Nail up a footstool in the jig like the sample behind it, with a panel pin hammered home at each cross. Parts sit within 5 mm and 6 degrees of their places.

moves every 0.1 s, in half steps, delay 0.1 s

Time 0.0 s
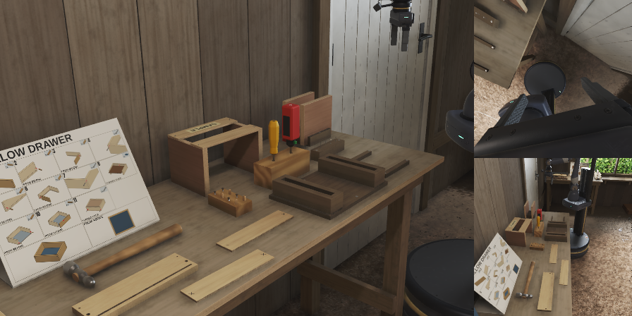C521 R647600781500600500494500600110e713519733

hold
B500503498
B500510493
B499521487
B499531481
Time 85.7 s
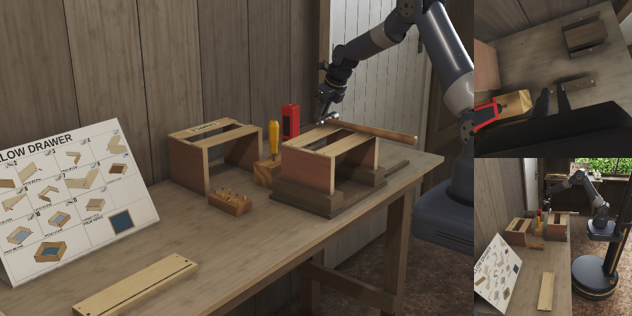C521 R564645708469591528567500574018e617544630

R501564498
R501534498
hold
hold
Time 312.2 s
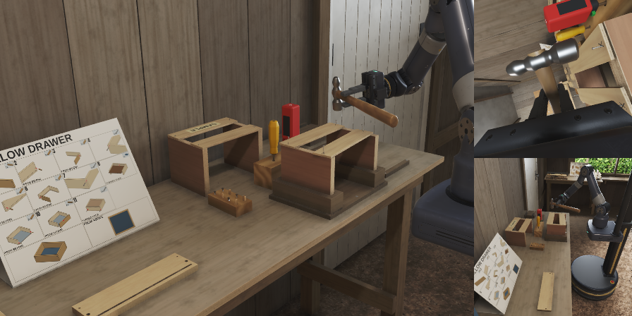C521 R574612653408512461511599504023e637537628

R529494452499534502500
R529496454500532500500
R523496460500526500500
R518496471499518502500
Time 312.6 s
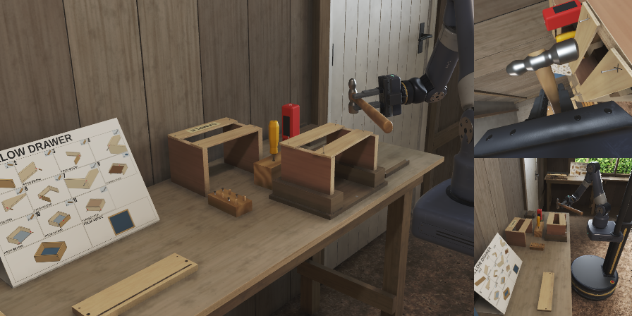C521 R581611643402511485511599501023e642529617

R510498485499510502500
hold
hold
hold
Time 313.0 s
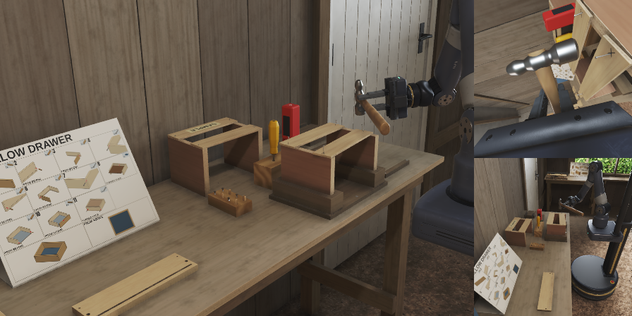C521 R582611640401510492510599499023e644527613

hold
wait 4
R488506492
R476514486
R476522486
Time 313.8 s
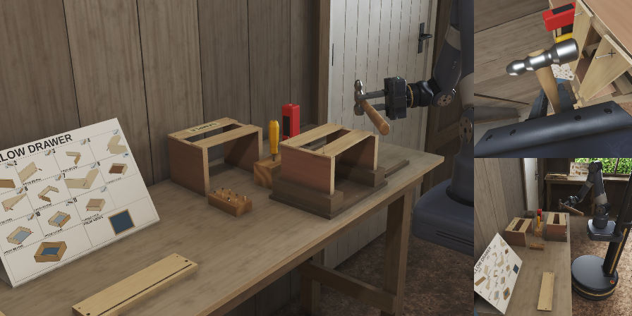C521 R581612640401510492510599499023e643527613

R485526490
R494526495
R501524498
R507516499
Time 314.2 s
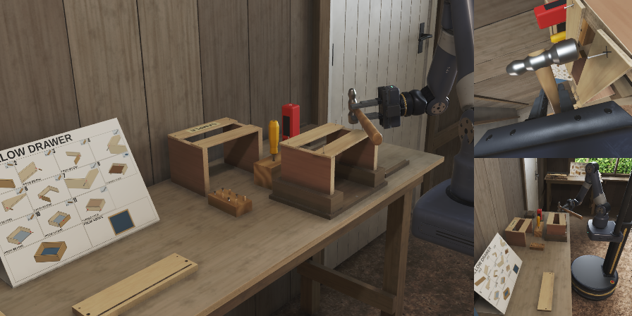C521 R577618638401510492510599499023e640530619

R511506496
R512500494
R509498495
R509498495
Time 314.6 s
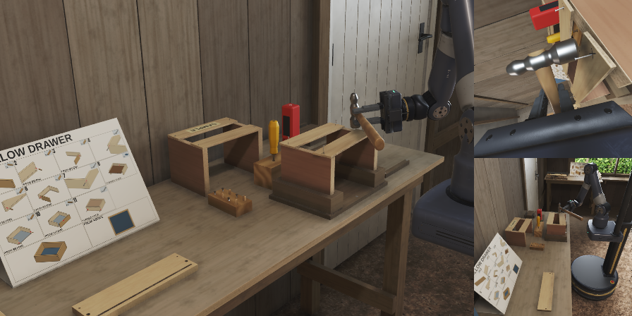C521 R579620637401510492510599499023e641532622

R509498495
R510498494
R510498494
R509498495
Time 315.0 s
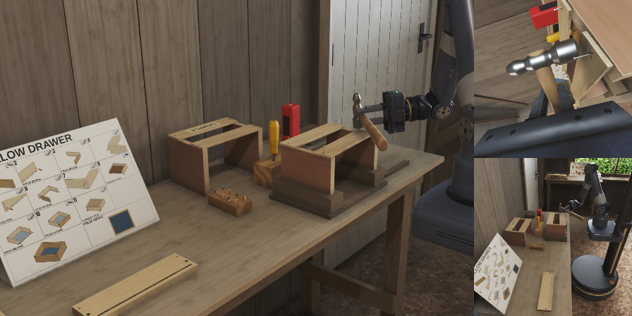C521 R581620636401510492510599499023e642532622

R507498494
hold
R503498499
hold
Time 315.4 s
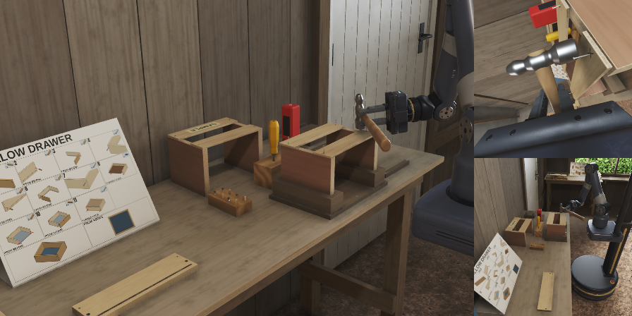C521 R582620635401510492510599499023e643532621

hold
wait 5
R497496496
R494496493
R495498491
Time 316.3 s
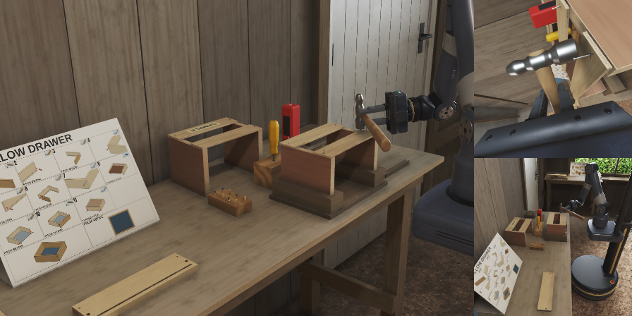C521 R582620635401510492510599499023e643532621

R498498490
R502498492
R505498494
R508498497
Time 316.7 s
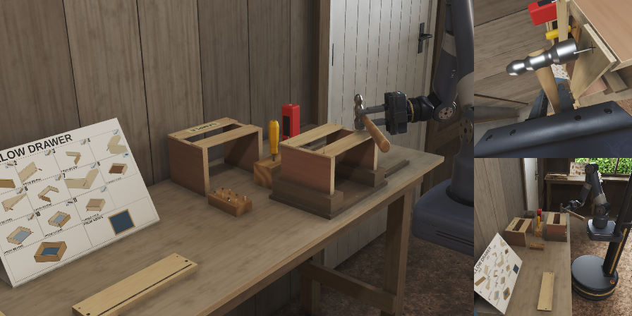C521 R581620633401510492510599499023e642531621

R507498499
R507498499
R505498498
hold
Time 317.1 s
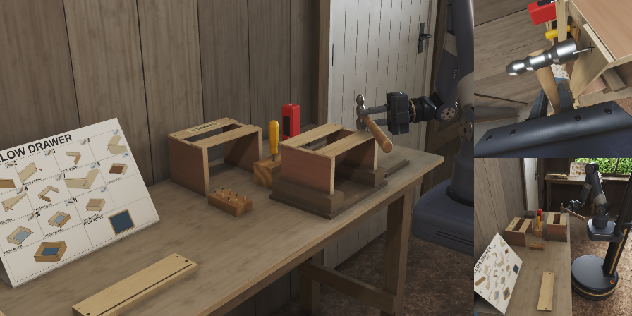C521 R583620633401510492510599499023e643531621

hold
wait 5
R498484499
R496470500
R503464508
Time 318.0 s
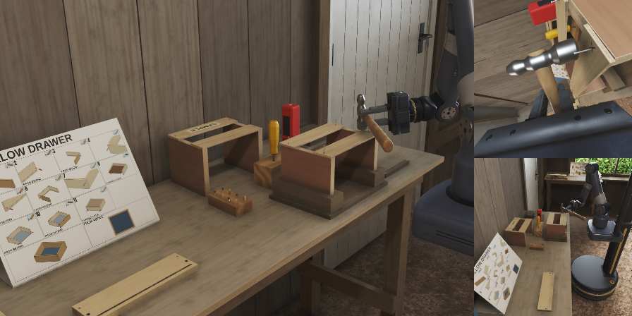C521 R583619633401510492510599499023e643531619

R515464520
R525470532
R526480534
R516490523
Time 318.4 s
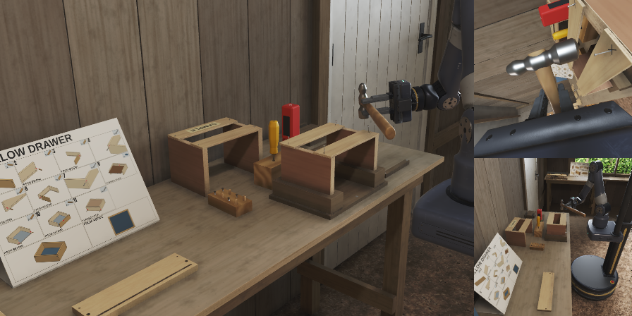C521 R585612637401510491510599499023e645527612

hold
hold
hold
hold
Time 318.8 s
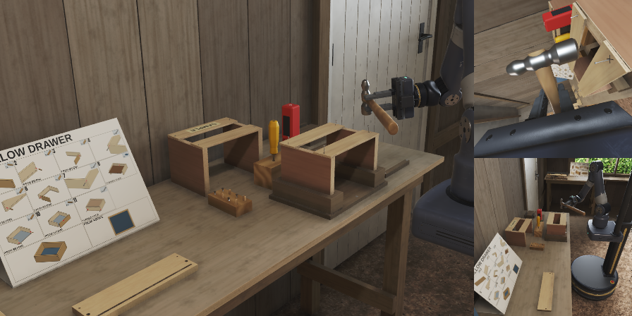C521 R587611640401510492510599499023e647527612

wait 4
R513420477502500532500
R525354457503500559500
R522394464504500544500
R504486486502500510500
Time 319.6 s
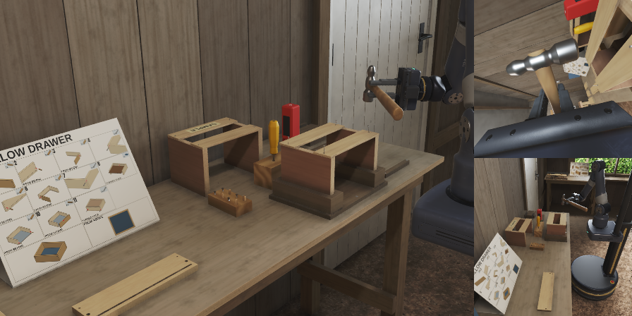C521 R590593634401485492485599501023e648524605

R476640504497500459500
R463746504495500422500
R491572500498500477500
R529324499504500553500
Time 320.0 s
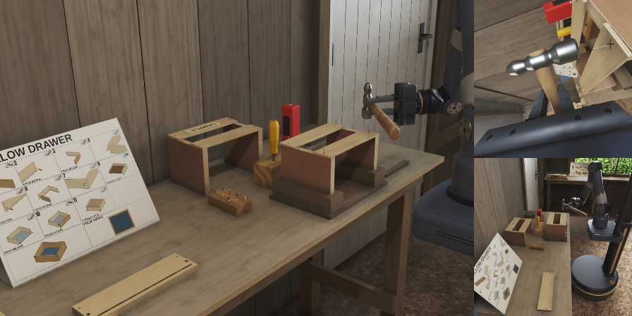C521 R586619634401510492510599499024e645530619

R537294493501498563500
R517418492503498526500
R483602503499502471500
R462748506497502423500
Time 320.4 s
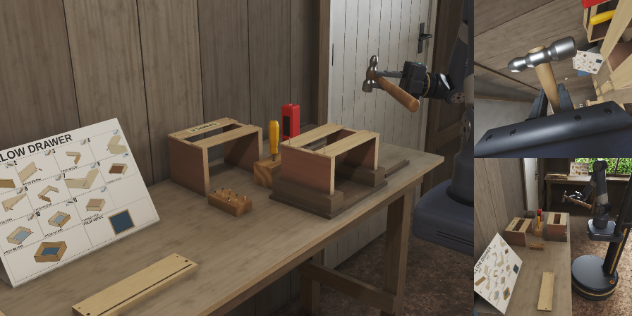C521 R590592634402483491483599500023e648524606

R482622500498498462500
R523354498504498544500
R529328509505500546500
R501508531502500486500
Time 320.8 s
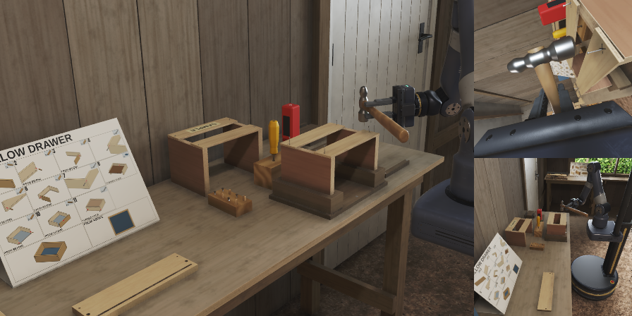C521 R588606635400497492497600499023e647527613

R482596542498500462500
R492558523500500478500
hold
hold
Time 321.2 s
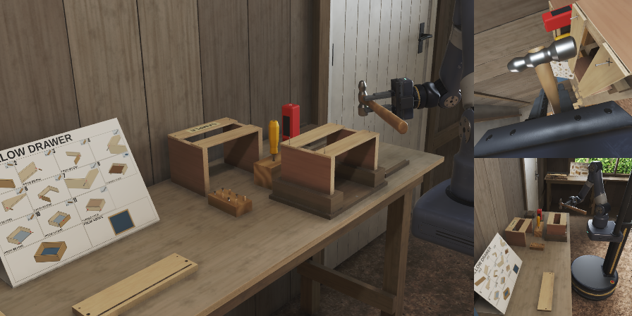C521 R587612641401510491510600499023e646528614

hold
R500498500500500500500
hold
hold
R519418474504500533500
